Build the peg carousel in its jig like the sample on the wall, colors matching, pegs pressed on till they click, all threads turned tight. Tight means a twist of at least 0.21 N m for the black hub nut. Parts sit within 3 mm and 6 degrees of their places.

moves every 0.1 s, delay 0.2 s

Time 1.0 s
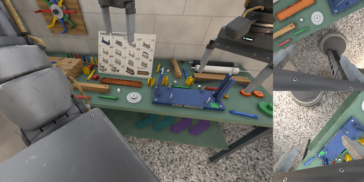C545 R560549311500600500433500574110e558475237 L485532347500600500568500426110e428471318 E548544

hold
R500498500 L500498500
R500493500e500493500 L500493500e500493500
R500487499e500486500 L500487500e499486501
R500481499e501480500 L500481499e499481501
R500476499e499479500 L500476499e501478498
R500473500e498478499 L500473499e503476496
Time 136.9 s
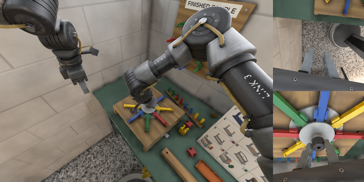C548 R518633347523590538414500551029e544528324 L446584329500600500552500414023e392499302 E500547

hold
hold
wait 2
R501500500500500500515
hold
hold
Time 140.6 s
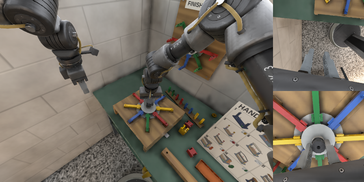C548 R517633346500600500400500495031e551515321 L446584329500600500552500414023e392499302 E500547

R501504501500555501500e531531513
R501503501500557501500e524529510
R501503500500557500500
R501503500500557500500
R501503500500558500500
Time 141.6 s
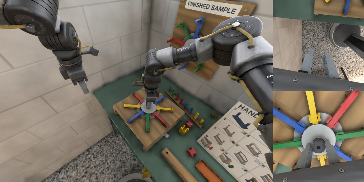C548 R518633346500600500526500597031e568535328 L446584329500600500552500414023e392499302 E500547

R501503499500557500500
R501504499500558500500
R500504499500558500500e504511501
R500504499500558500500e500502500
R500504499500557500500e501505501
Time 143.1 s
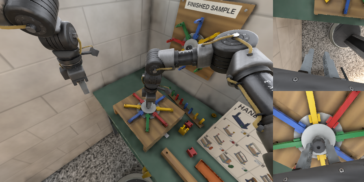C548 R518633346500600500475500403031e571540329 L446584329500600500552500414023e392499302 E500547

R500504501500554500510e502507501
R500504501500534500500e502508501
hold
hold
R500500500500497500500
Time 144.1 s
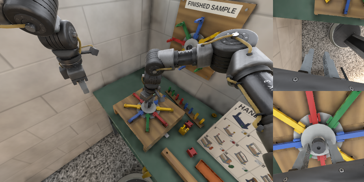C548 R518634346500600500441500419041e570538328 L446584329500600500552500414023e392499301 E500547

R500499500500442500500
R500500499500441500500e493486498
R500500499500441500500
R500500500500441500500
R500500500500442500500e492487497
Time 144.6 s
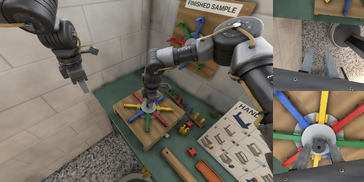C548 R518633346500600500544500410041e566531327 L446584329500600500552500414023e392499301 E500547

R500500500500441500500
R500500500500441500500e498495499
R500500500500442500500e503503501
R500500500500441500500
R500500500500442500500e500500500
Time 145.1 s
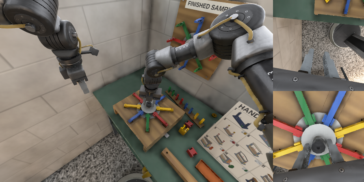C548 R518634346500600500600500497041e564528326 L446584329500600500552500414023e393499302 E500547

R500499500500441500500
R500500500500441500500e502501500
R500499500500442500500
R501500499499441500500e502501500
R500500500500441500500e501500500
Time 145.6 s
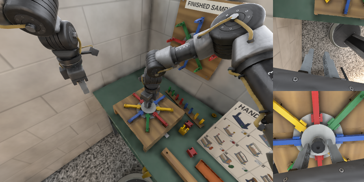C548 R518634346500600500550500587041e564527326 L446584329500600500552500414023e393499301 E500547

R500501500500442500500e502503501
R500500500500441500500
R500500500500441500500e500500500
R500499500500441500500
R500500499500441500500
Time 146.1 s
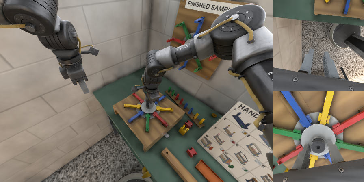C548 R518634346500600500446500584041e564527326 L446584329500600500552500414023e392499301 E500547

R500500499500445500460
R500500500500466500500
R500499500500488500500
hold
hold
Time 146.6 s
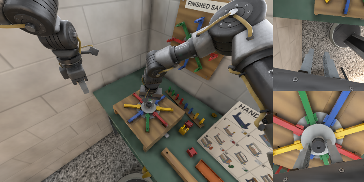C548 R518634346500600500401500515031e561524325 L446584329500600500552500414023e393499301 E500547

hold
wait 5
R500500500
R500501500500504500500
R500502500500523500500
R500502500500543500500
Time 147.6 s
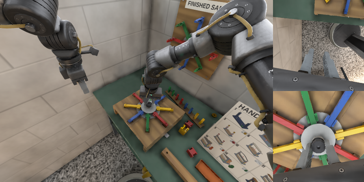C548 R518634346500600500401500515030e561524325 L446584329500600500552500414023e392499301 E500547

R500502500500553500500
R500502500500556500500
R500502500500556500500
R500502500500557500500
R500502500500557500500
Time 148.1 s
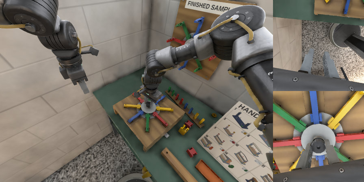C548 R518634346500600500444500583030e565530327 L446584329500600500552500414023e392499301 E500547

R500502500500557500500e506511502
R500502500500556500500
R500502500500556500500
R500502500500556500500
R500502500500557500500
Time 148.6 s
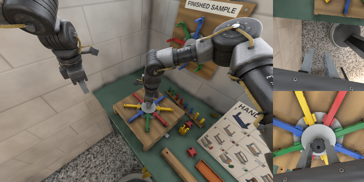C548 R518633346500600500543500590030e569536328 L446584329500600500552500414023e392499301 E500547

R500502500500557500500
R500502500500557500500e503506501
R500502500500556500500e500499500
R500502500500556500500
R500502500500556500500e500501500
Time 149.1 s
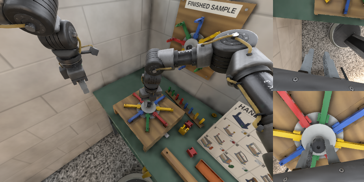C548 R518634346500600500598500519030e570541328 L446584329500600500552500414023e392499302 E500547

R500502500500556500500e500499500
R500502500500556500500e499499500
R500502500500556500500
R500502500500556500500e500499500
R500502500500556500500
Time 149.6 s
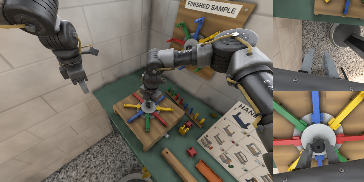C548 R518634346500600500559500419030e571541328 L446584329500600500552500414023e392499302 E500547

R500502500500555500500e499500500
R500502500500556500500e501500500
R500502500500556500500e500501500
R500502500500555500500e500500500
R500502500500555500500
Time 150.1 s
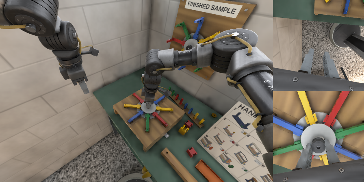C548 R518634346500600500460500408030e570541328 L446584329500600500552500414023e392499302 E500547

R500502500500553500510
R500502500500534500500e501505500
hold
hold
R500499500500496500500
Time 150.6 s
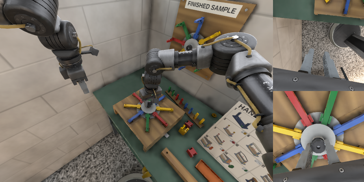C548 R518634346500600500406500465039e571542328 L446583329500600500552500414023e392499301 E500547

R500498499500476500500
R500498499500454500500
R500498500500444500500
R500499500500441500500e495487499
R500500500500441500500
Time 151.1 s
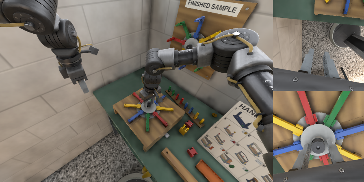C548 R517633346500600500431500428040e570539328 L446583329500600500552500414023e392499301 E500547

R500500500500441500500
R500500500500441500500e494487498
R501499500500441500500
R501499500500441500500e493485497
R500500500500442500500
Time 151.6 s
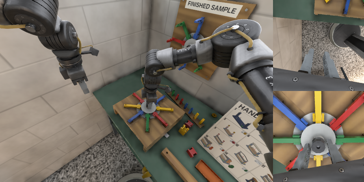C548 R517634346500600500521500402040e568534327 L446584329500600500552500414023e392499301 E500547

R499500500500441500500
R500500500500441501500e497495499
R500500499500442501500
R501500500500442500500e500500500
R500499500500441500500e501501500
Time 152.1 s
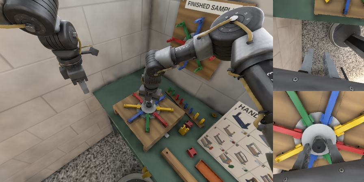C548 R518634346500600500599500484040e564528326 L446584329500600500552500414023e393499301 E500547

R500500500500441500500e501501500
R500500500500441500500e500500500
R500500500500442500500e500499500
R500500500500441500500e501500500
R500500500500441500500
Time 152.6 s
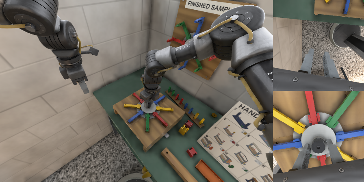C548 R518634346500600500560500580040e564528326 L446584329500600500552500414023e392499301 E500547

R500500499500441500500e501500500
R500499500500441500500
R500500500500442500500e503503501
R500500500500442500500
R501501499500442500500
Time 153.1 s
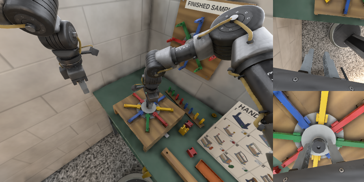C548 R518634346500600500456500590040e564528326 L446584329500600500552500414023e392499301 E500547

R500499500500446500460
R500499500499465500500
R500500500500487500500
hold
hold
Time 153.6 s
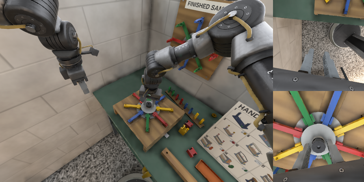C548 R518634346500600500404500527040e562525325 L446584329500600500552500414023e393499302 E500547

hold
hold
hold
hold
hold
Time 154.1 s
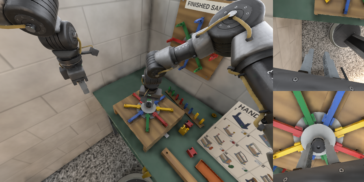C548 R518634346500600500404500527029e562525325 L446584329500600500552500414023e392499301 E500547

R500501500
R500502500500504500500
R500502500500524500500
R500502500500546500500
R500502500500557500500
R500502500500559500500
R500502500500560500500
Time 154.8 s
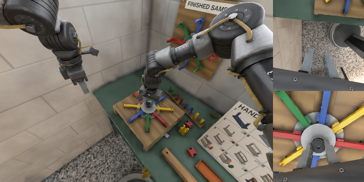C548 R518634346500600500425500566029e564529326 L446584329500600500552500414023e392499302 E500547

R500502500500560500500e507512502
R500502500500559500500
R500502500500559500500
R500502500500560501500
R500502500500561500500
